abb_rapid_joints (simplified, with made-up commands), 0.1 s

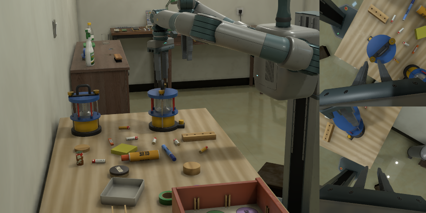R joints 130 62 -99 134 -59 97 62, 383 -300 267, 0 0 -100, 16 -99 0, 35. L joints 109 -6 -92 77 109 -90 26, 549 -167 217, -1 0 -100, 83 55 -1, 35. Torso joints 615. Base. Camera 1108 1728 688, -26 -92 -30, -96 28 -3
T_ROB_R: MoveAbsJ [130.0,62.5,-99.1,133.7,-58.5,96.5,62.2], v10, fine, tool0;
T_ROB_R: g_MoveTo 35.1;
T_ROB_L: MoveAbsJ [108.7,-5.6,-92.1,77.1,109.1,-90.4,25.9], v10, fine, tool0;
T_ROB_L: g_MoveTo 35.0;
Set_torso [615.1];
Set_base [0.0,0.0,0.0];

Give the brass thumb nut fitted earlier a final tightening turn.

T_ROB_L: MoveAbsJ [108.2,-5.4,-92.3,77.6,108.8,-89.9,26.1], v20, fine, tool0;
